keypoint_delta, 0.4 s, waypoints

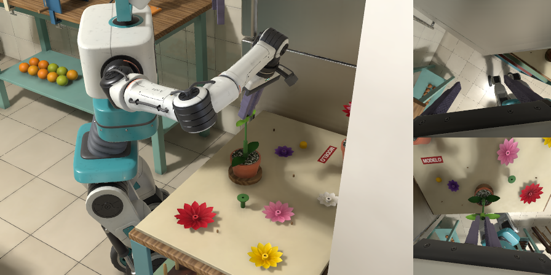R 87 832 1330, -24 94 24, -72 -1 -70, 15. L 18 735 1834, 0 100 0, 12 0 -99, 128. Base. Camera 1890, -2 57 82, 100 3 0

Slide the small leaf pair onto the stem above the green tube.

R500565500496500497503500503 L500500501 B499500500
